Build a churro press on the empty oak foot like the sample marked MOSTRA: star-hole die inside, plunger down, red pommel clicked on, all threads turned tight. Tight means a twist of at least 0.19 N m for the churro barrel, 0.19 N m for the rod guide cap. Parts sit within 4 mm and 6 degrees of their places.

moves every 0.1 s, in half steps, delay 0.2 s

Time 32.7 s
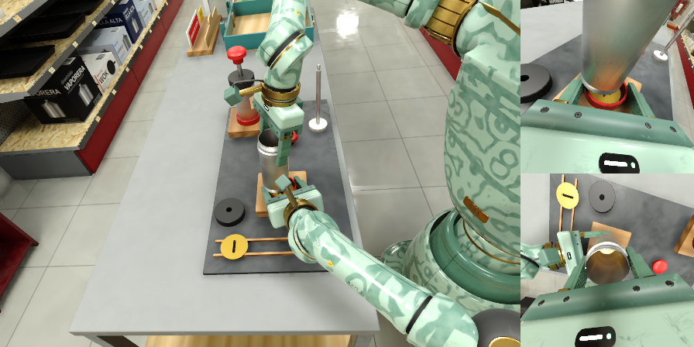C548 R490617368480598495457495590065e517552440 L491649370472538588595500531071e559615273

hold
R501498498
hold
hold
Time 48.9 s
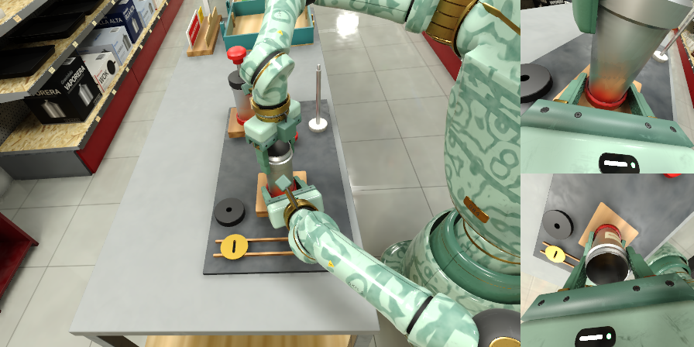C548 R492624369499600500571500571065e514560437 L491649370471537588595500531071e559615273

R500500500500604500500
R500500500500606500500
R500500500500606500500
R498500499500608500500
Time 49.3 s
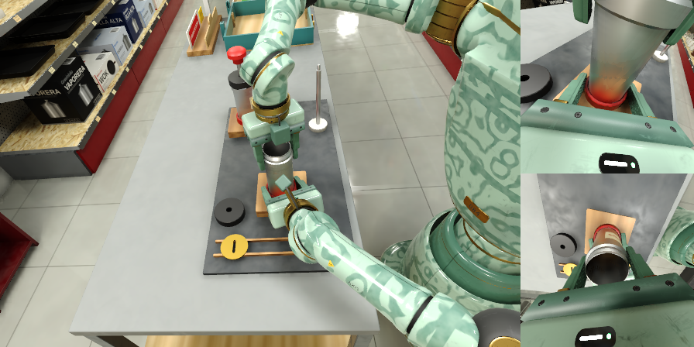C548 R492624369499600500597501525065e514561437 L491649370471537588595500531071e559615273

R498498499500608500500
R498498499500608500500
R500500500500608500500
R500500500500606500500
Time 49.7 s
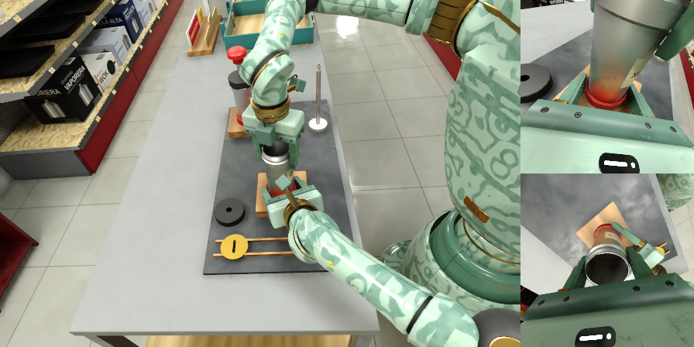C548 R492625369500600500585500447065e513565438 L491649370471537588595500531071e559615273

R500500500500606500500
R498498499500608500500e500510500
R498498499500608500500
R498500499500608500500
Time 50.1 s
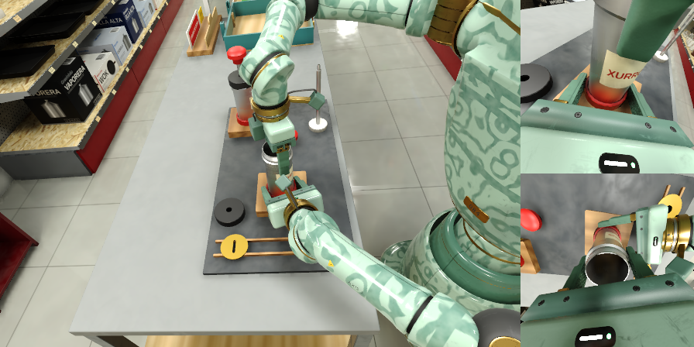C548 R492625369500600500521500402065e513569438 L491649370471537588595500531071e559615273

R498500499500608500500
R500498500500606500500
R500500500500606500500
R500500500500608500500
